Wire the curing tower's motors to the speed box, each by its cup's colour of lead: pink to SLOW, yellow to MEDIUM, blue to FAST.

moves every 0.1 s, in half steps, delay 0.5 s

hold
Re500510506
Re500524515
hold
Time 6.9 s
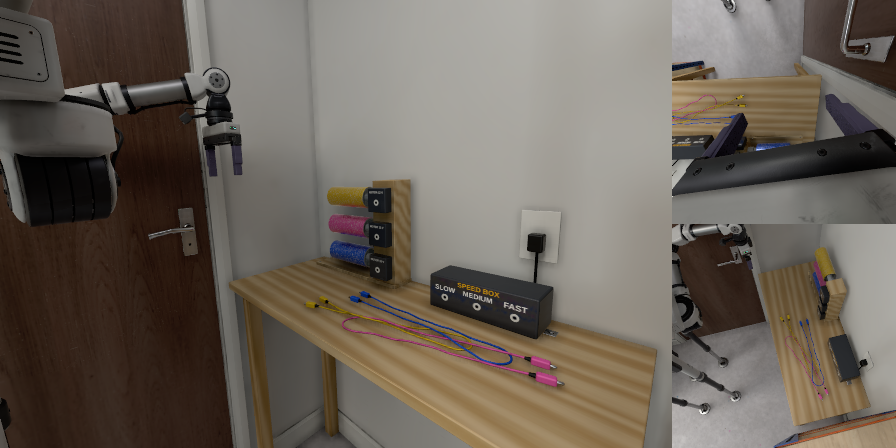C510 R421503454499600500421500562110e345467410

Re500516508
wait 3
B500499500
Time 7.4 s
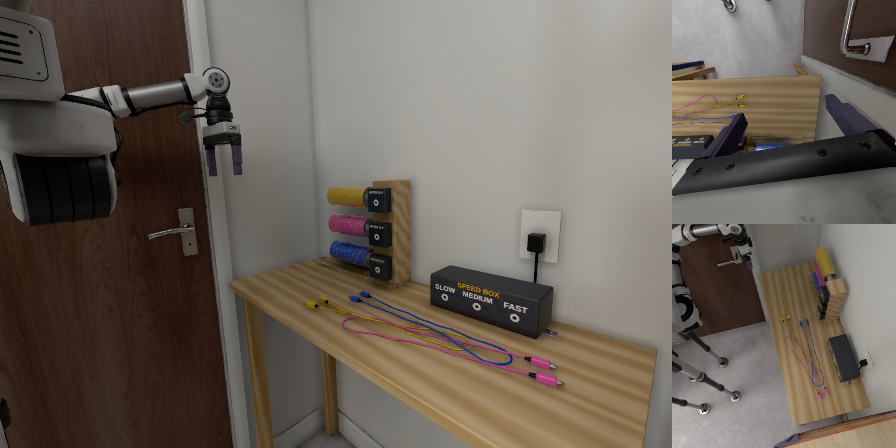C510 R421503454499600499421500562110e345469411

B499495500
B498489500
B496482500
B495476500
B494470500
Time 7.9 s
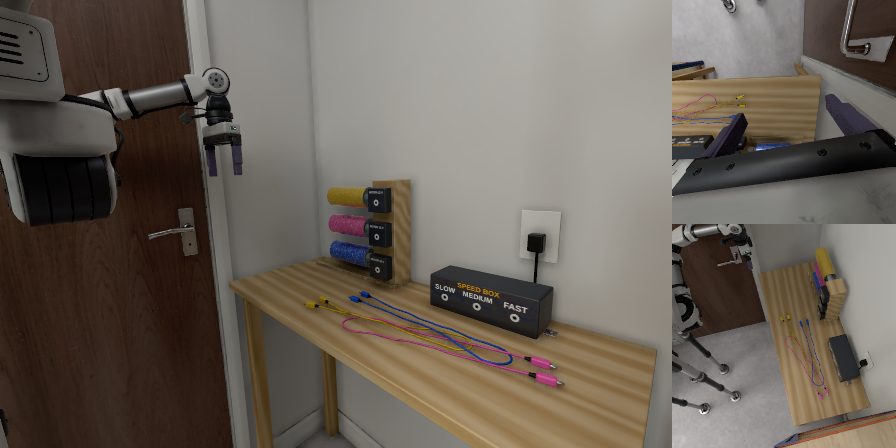C510 R421503454499600500421500562110e345471413

B494466500
B493462500
B492459500
B491456500
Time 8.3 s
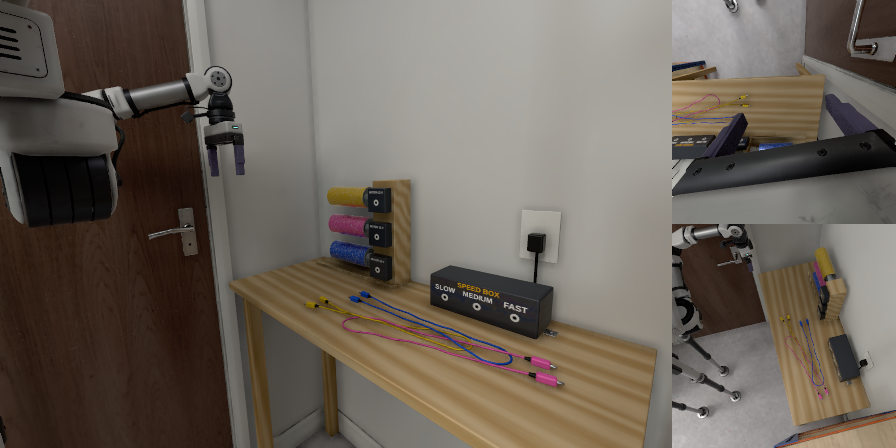C510 R424503450499600499421500562110e348471410

B491455500
B492456500
B492458500
B492460500
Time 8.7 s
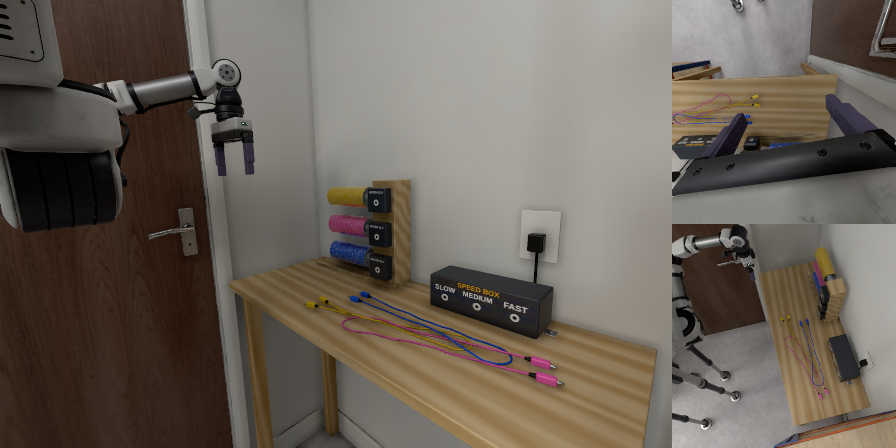C510 R434503440499600499421500562110e357471400

B493463500
B494467500
B495473500
B495479500
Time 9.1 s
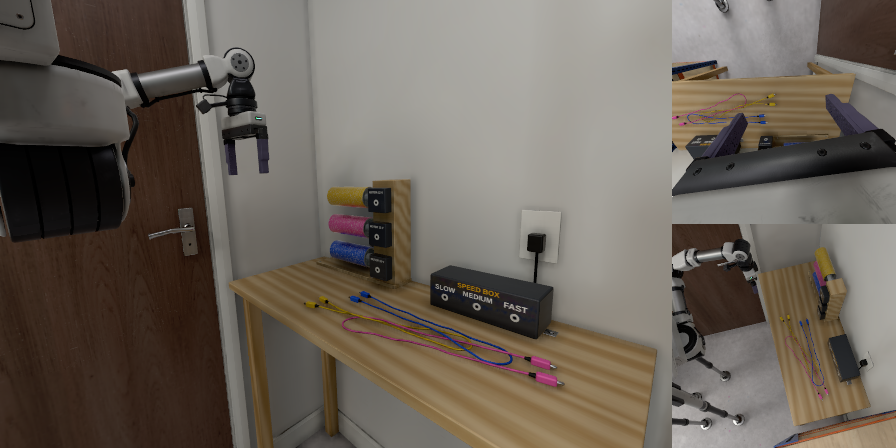C510 R446503426499600500421500562110e369471386

R497500501 B497485500
B498492500
hold
hold
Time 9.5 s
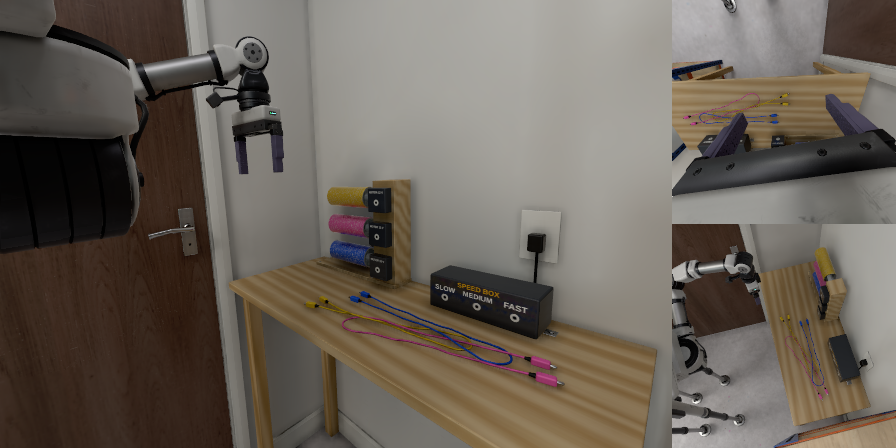C510 R457503414499600500421500562110e381471372

hold
hold
hold
R517510493500498500500
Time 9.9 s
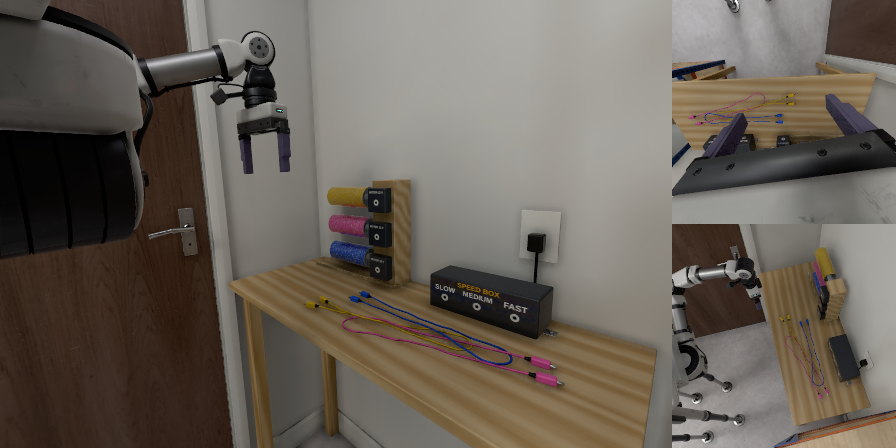C510 R459503410499600500421500562110e383471369

R539522483497496501500
R565534472495490503500
R580542466494480505500
R587546462492472506500
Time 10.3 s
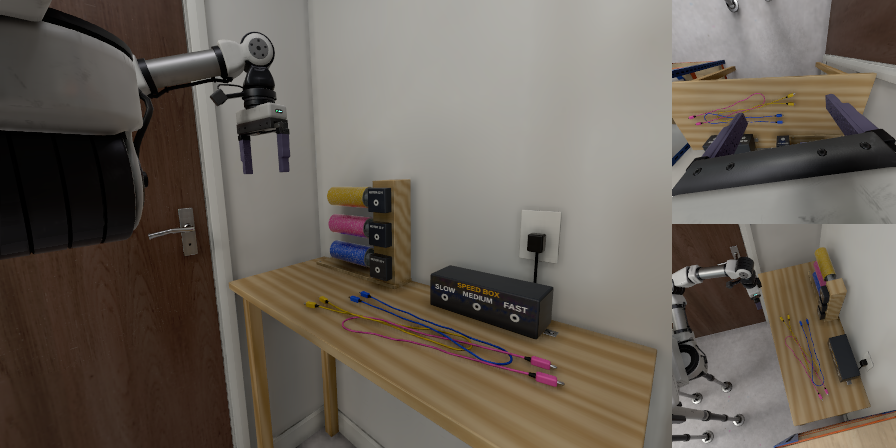C510 R459503411499600500421500562110e383471369

R590548461487466507500
R592548462486464504500e572490539
R592548462486462504460e573492535
R590546461486462504460
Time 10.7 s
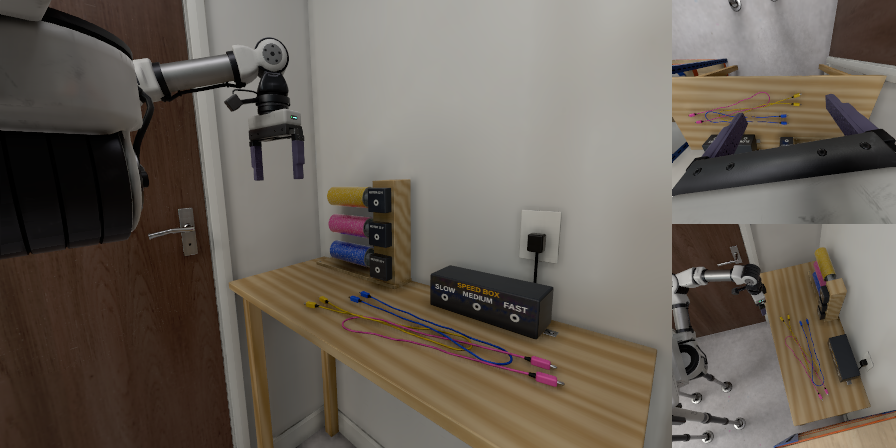C510 R468508407498600497418500558110e387471372

R592546462484464503460
R591546463485464502500e570546545
R591548463485464500500e567554542
R591550463485462500460
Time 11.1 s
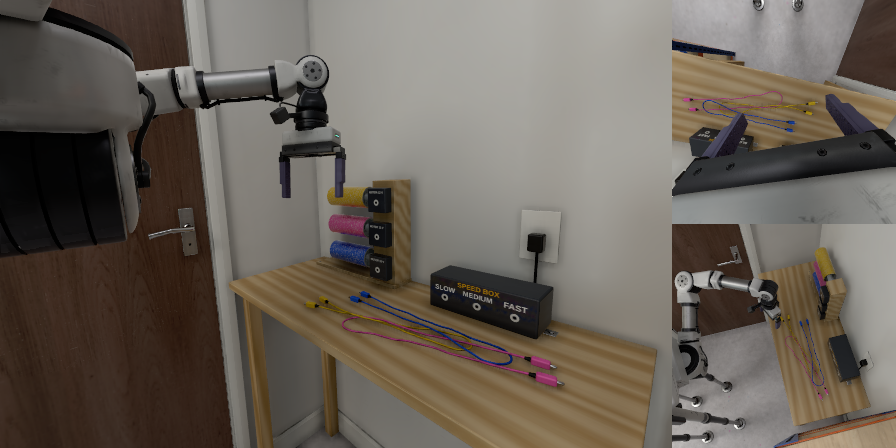C510 R488519398495599488406499534110e404468382

R591548463485462500460
R591548463486462498500
R590548465487464496500
R590550467485464495500
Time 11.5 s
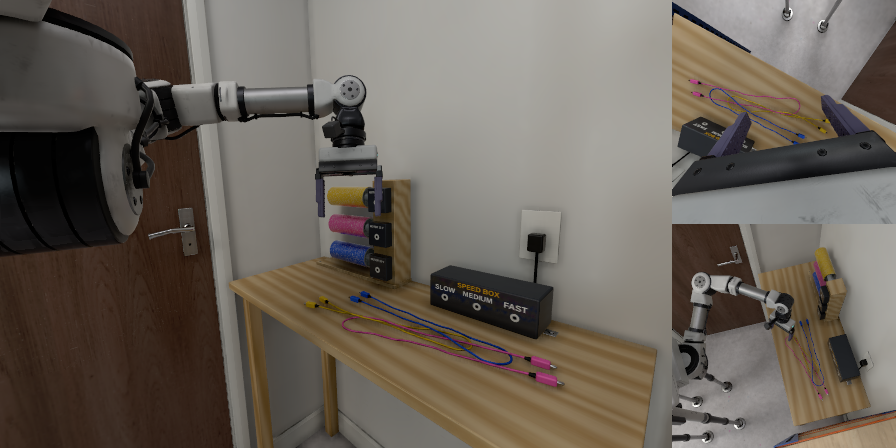C510 R505527391497597478401499512092e415471388

R590550467485462495500
R590550467485462495500
R590550467487462494500
R590550467488462492500
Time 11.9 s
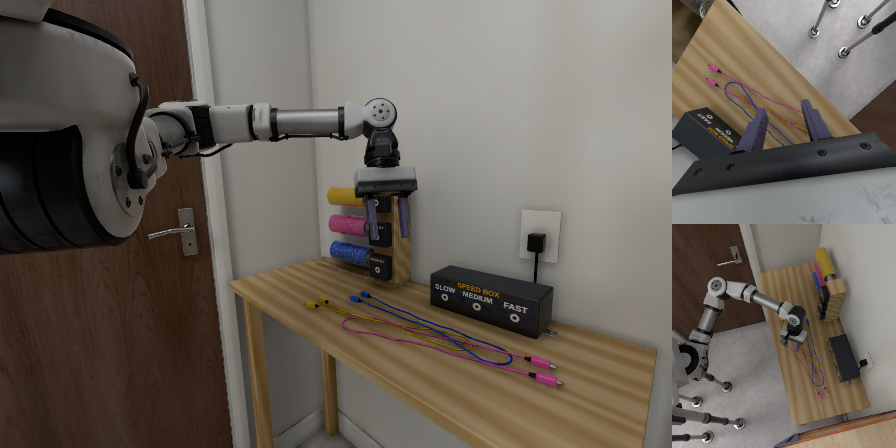C510 R525539383505595468402499483044e431481394

R587552469488462490500
R587554470488464490500e544534501
R588556473488464490500e547528498
R590558474488464490500e547530496
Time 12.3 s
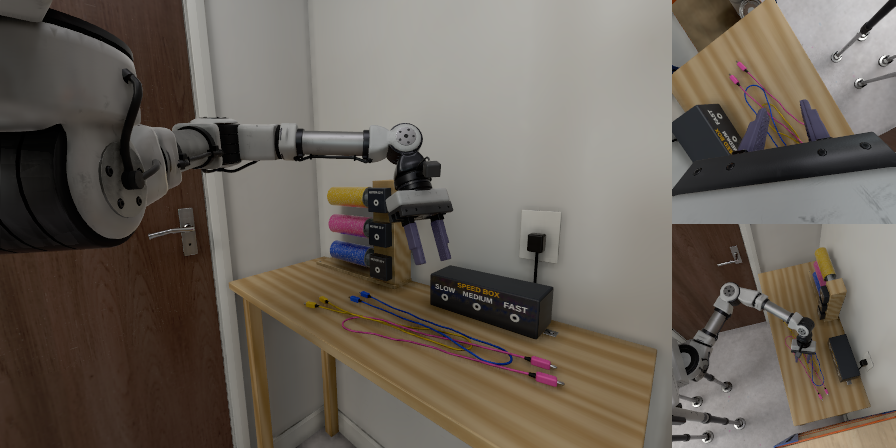C510 R541548377515591462408499461044e440487396

R587560475490466491500e552536495
R580560479494474492500
R568558484498484493500
R546546493
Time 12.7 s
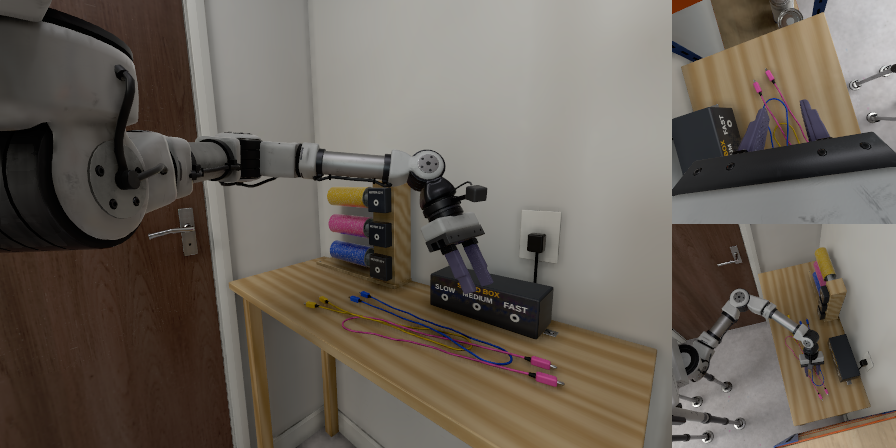C510 R561560370532586460423499436044e452495397

R527532500501498498500
R511516504
hold
R501500503
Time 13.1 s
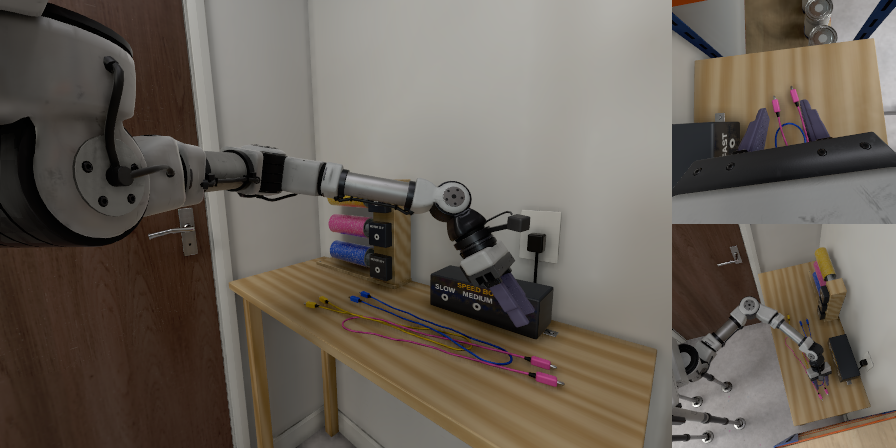C510 R576571365543582463435499424044e461501395

hold
hold
hold
hold
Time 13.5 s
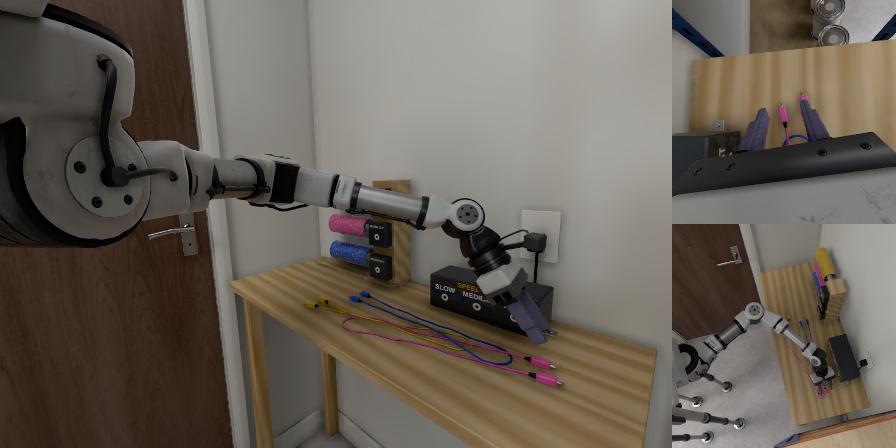C510 R581577365544582463436500423044e467506394

R505512506500500500482
R508524509
R508540509
R505544506500502500500
R501546503
R501538503
R500530500
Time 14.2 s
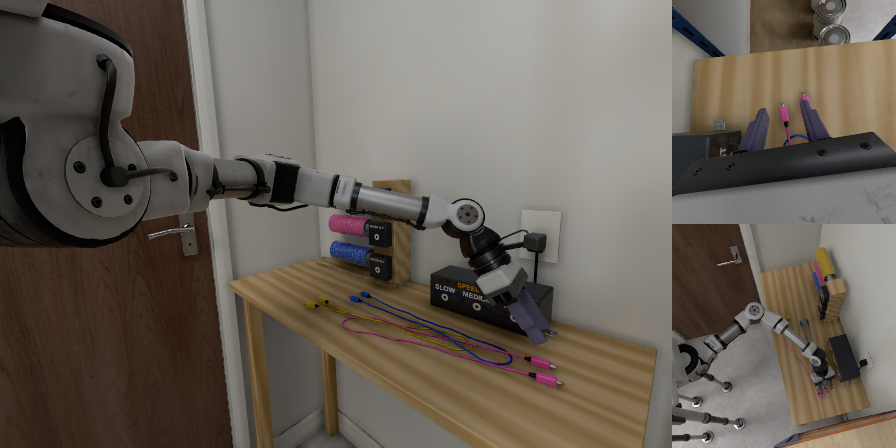C510 R581577365544582464436500423044e467506394

R502518501
R500510500
hold
hold
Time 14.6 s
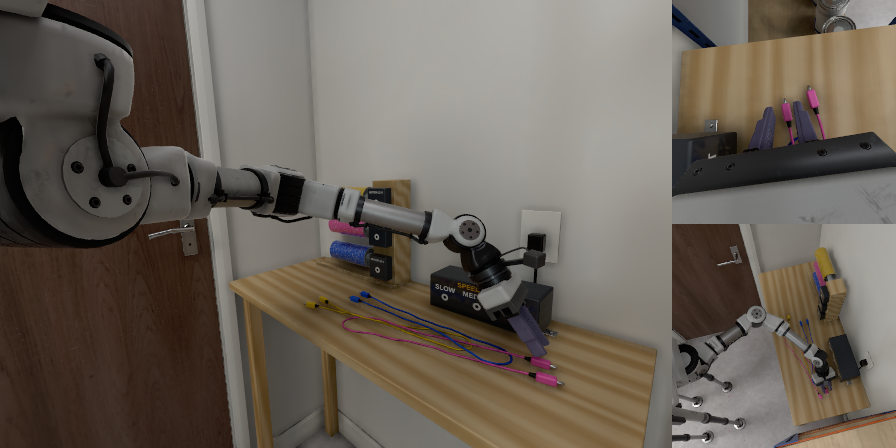C510 R582586366544582463436500423026e469512393

R500500500500500500474
hold
hold
hold
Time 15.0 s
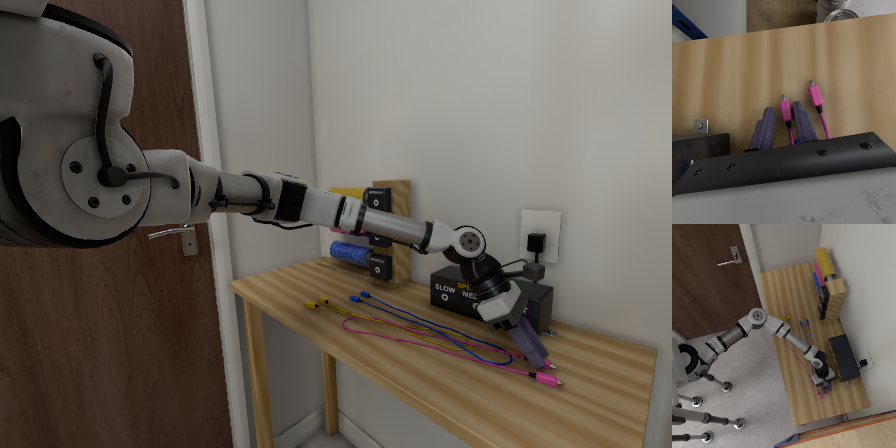C510 R582590366544582463436500423026e470514392

hold
hold
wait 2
R497484503
R491468508500498500500
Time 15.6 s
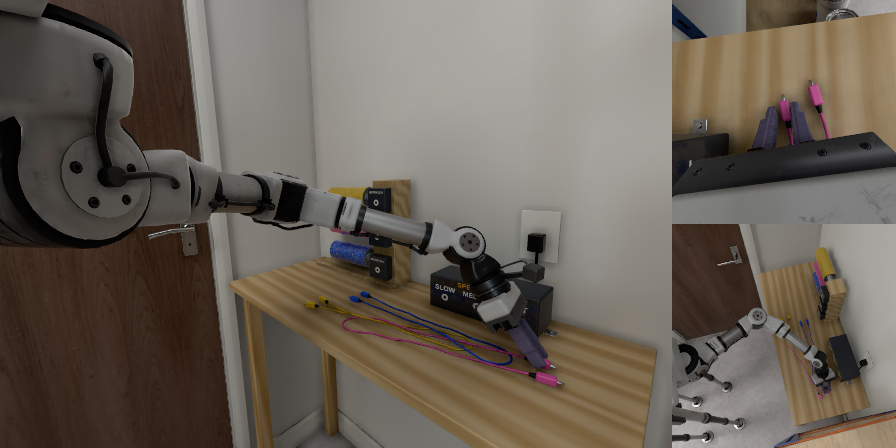C510 R582590366544582463436500423013e470515392

R481454521500488500500
R468452534500474500500
R458458548498454499500
R451468556498440499500
R447482561498434499500
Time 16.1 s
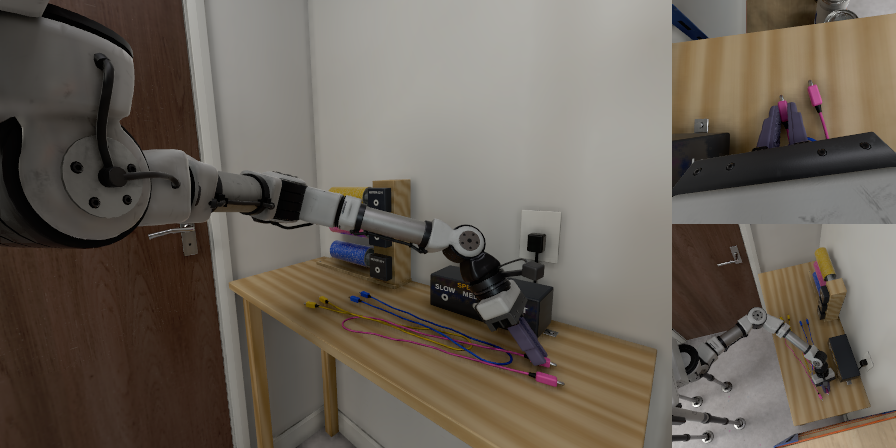C510 R582587367544582463436500423012e469513393

R447490561499434502500e469394492
R448498559497436501500e466432494
R447500561499436502500e451490503
R448504566500434500500e440526511
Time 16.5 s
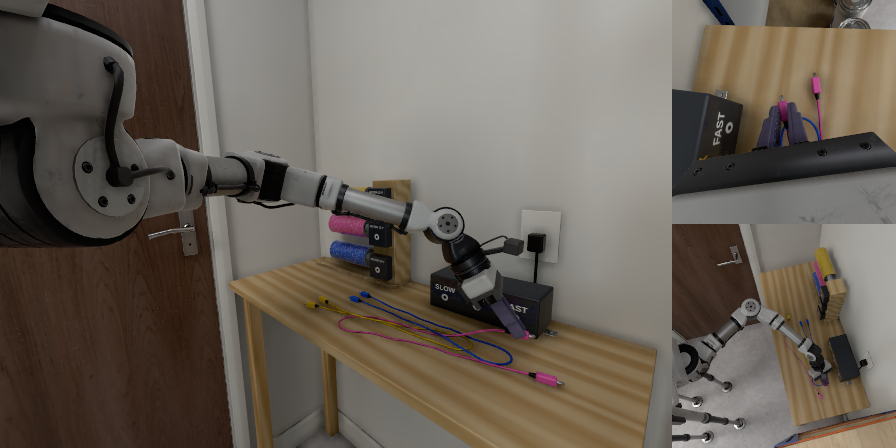C510 R574579376553582477460500408012e458499396

R448504572500430500500
R450506574501430498500
R452510573501430498500
R461516570500440500500
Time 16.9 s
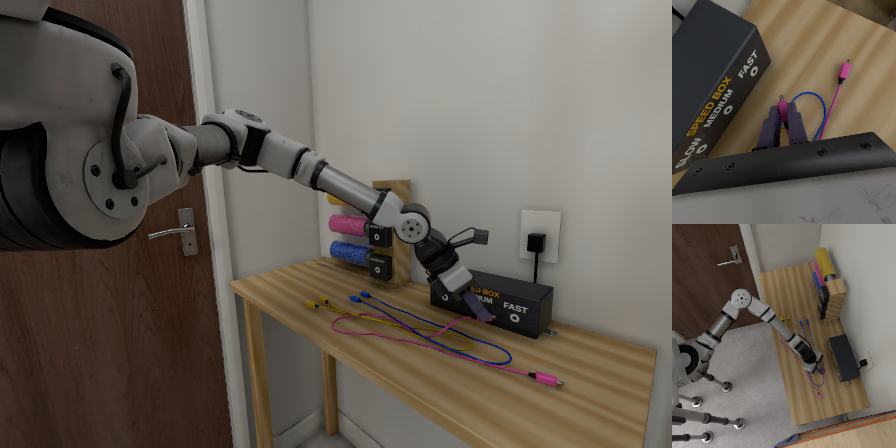C510 R563578388558582502504500400012e450486396

R475520568500456500500
R490520553500476500500
R502518534500490500500e510510501
R507512517
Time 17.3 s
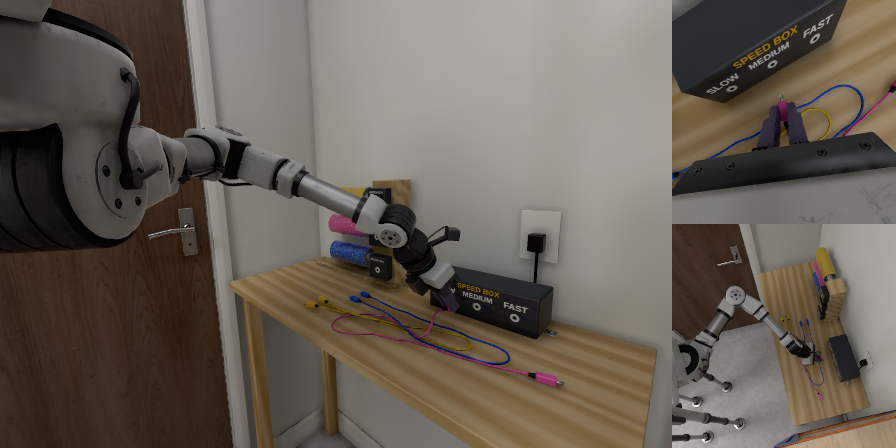C510 R554579401552581526544500410012e442492397

R506506508
hold
hold
hold
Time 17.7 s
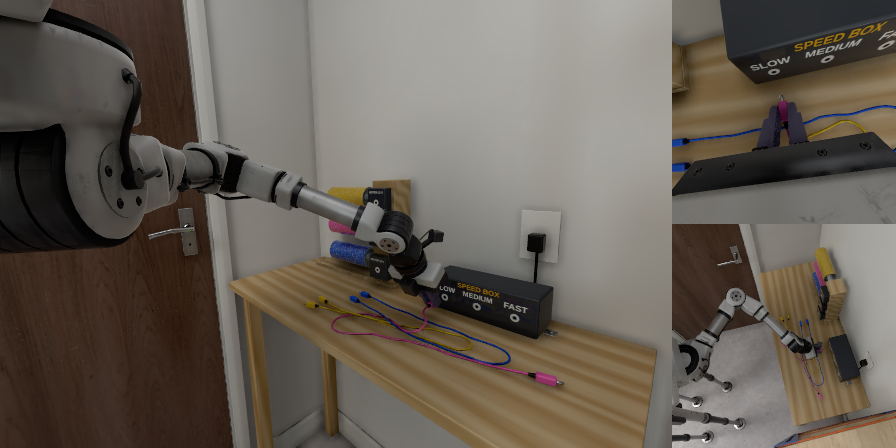C510 R550583413544581539566500425012e441499398

hold
hold
hold
R505498504
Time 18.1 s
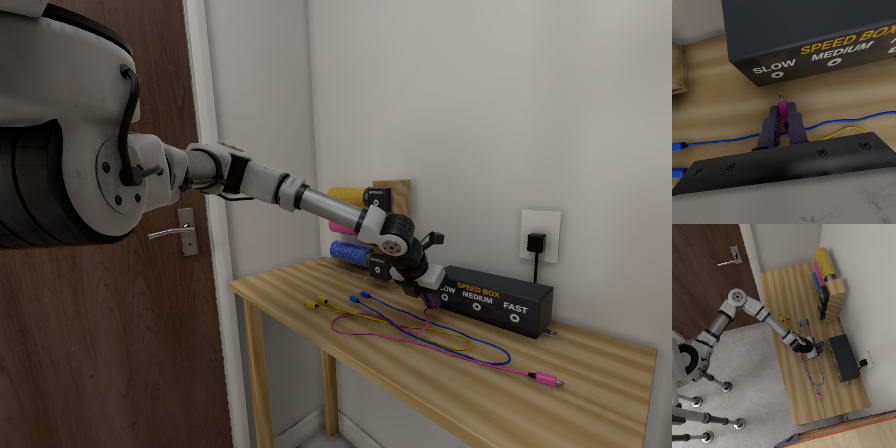C510 R551583414544581539566500425012e442499398

R512498510
R519498514501502498500
R519498514
R514498515
R513500512
R512500510
R510500507
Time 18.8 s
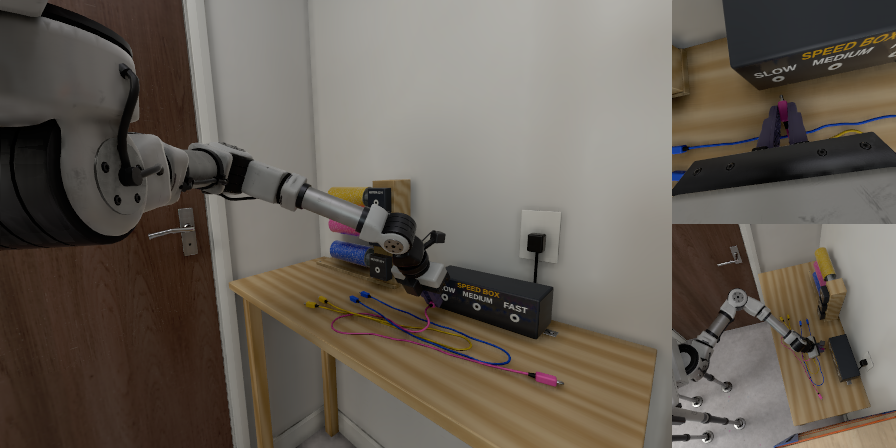C510 R552583416544581539566500425012e443499398

R508500507
R508500507
R510500507
R510500507
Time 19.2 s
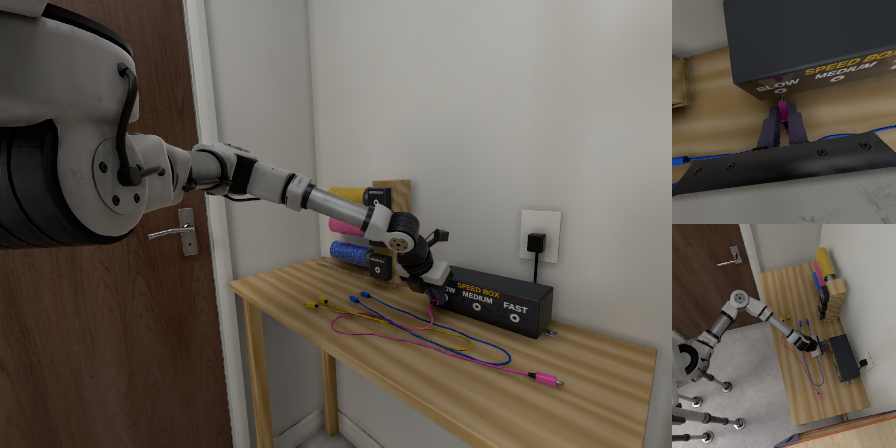C510 R555583419545581539566500425012e445500398

R512500510
R515500513
R517500514
R515500511
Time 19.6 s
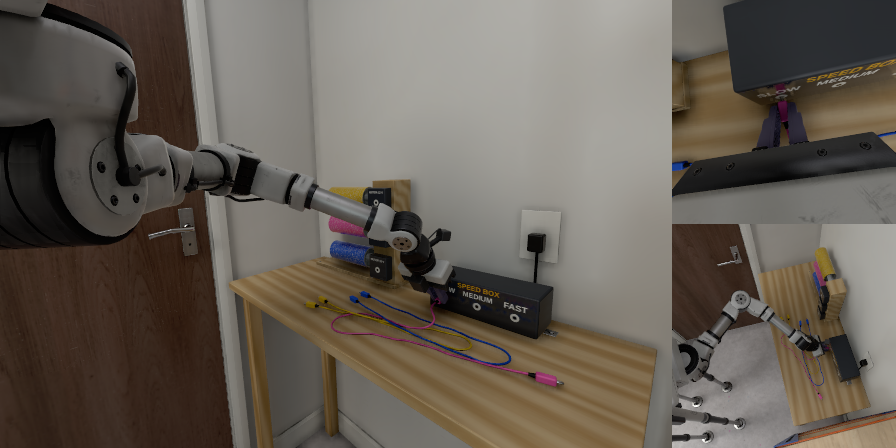C510 R557583420544581539566500425012e447500397

hold
hold
R506500506
R502500501e494498500
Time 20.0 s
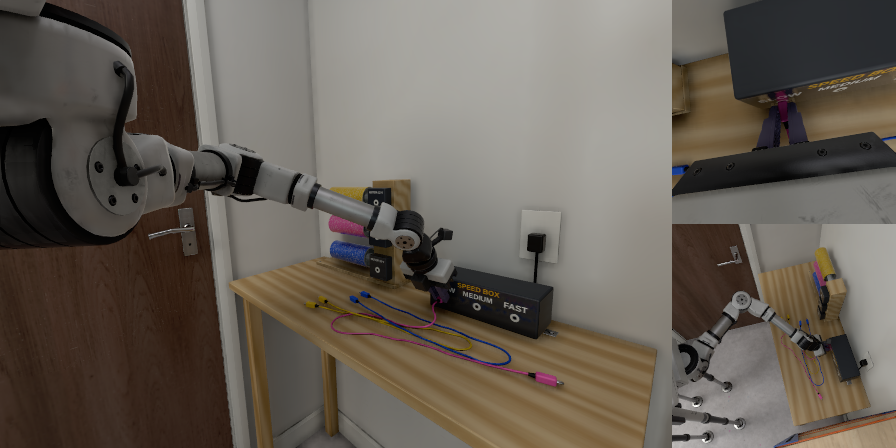C510 R558583421544581538566500425012e448500397

R499500497e494496500
hold
hold
hold
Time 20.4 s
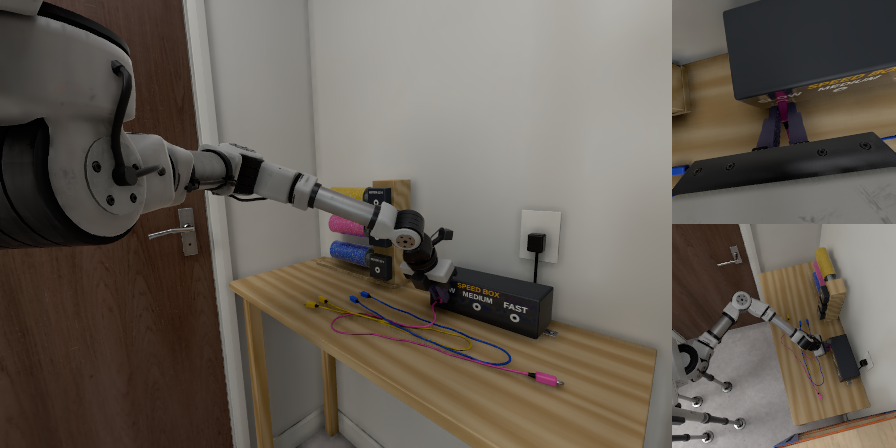C510 R558583421544582538566500425012e448500397

R499500497500500500514
hold
hold
hold
hold
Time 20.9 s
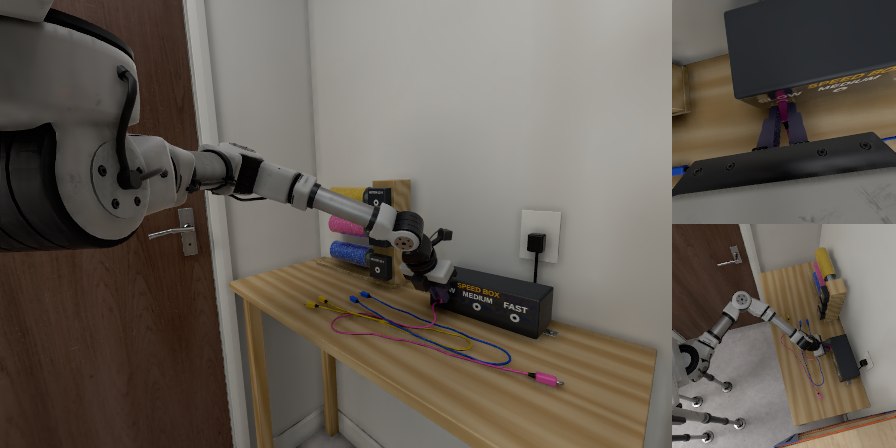C510 R558583421545581539566500425012e448500397

hold
R498498499
R487484494
R471470491500498500500
R449458501500482500500
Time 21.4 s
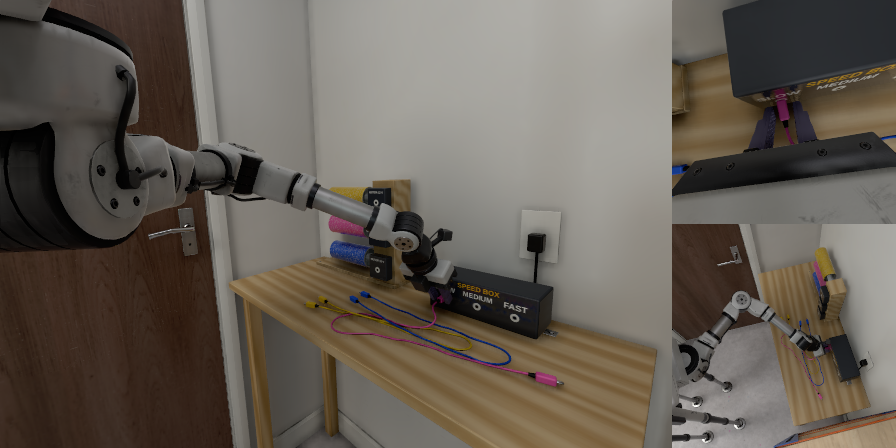C510 R557583420545581539566500425026e448500397

R437458514499464502500
R433466527499446502500
R434478536497436501509e494484498
R438486544497430501500
R439490548499430502500
